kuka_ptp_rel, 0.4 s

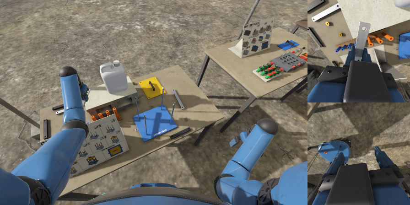R joints 44 8 98 0 -106 -44, 370 -495 201, 0 0 -100, 0 -100 0, 94. L joints 21 40 62 -3 -97 -27, 634 442 281, 6 8 -100, -8 -99 -8, 23. Torso joints 784. Base. Head 0 54. Camera 103 0 980, 58 0 -81, 0 -100 0

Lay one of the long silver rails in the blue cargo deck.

R: PTP_REL {A1 0.09, A2 -0.04, A3 0.07, A4 0.03, A5 -0.01, A6 -0.08}
L: PTP_REL {A1 -8.57, A2 -0.97, A3 5.53, A4 -4.13, A5 -8.61, A6 -3.08}
L: GRIP(0.5)
